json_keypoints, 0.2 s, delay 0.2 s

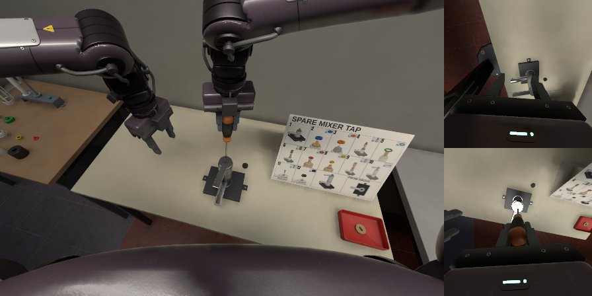R 445 -15 383, 0 0 -100, 6 -100 0, 29. L 436 168 322, -5 -10 -99, 89 -46 0, 56. Base. Head 0 55. Camera 128 -1 734, 57 0 -82, 0 -100 0
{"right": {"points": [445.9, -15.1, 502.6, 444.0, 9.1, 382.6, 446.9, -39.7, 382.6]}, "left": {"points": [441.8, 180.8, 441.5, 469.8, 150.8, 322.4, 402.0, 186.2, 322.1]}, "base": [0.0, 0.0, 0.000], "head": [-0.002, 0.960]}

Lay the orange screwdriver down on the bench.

{"right": {"points": [445.6, -12.5, 504.2, 443.8, -3.1, 384.1, 446.4, -22.9, 384.2]}, "left": {"points": [432.7, 198.8, 436.4, 474.2, 130.1, 339.4, 397.9, 127.1, 338.9]}}
